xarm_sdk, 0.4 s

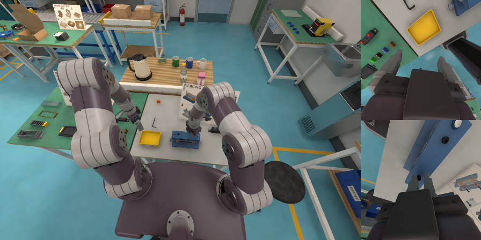R 404 -32 142, 0 0 -100, 74 67 0, 19. L 379 311 262, -1 -1 -100, -70 -71 1, 94. Base. Camera 12 9 916, 54 6 -84, 10 -99 0
right.set_servo_cartesian([404.1, -32.5, 141.8, -179.8, 0.1, 132.2])
right.set_gripper_position(169)
left.set_servo_cartesian([379.2, 311.1, 262.3, 179.2, 0.1, -44.8])
left.set_gripper_position(850)
base.move(0.0, 0.0, 0.0)

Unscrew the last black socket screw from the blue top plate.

right.set_servo_cartesian([404.1, -13.8, 141.9, -180.1, 0.0, 82.0])
left.set_servo_cartesian([379.5, 311.2, 262.1, 179.2, 0.1, -44.8])
base.move(0.0, -0.1, 0.0)
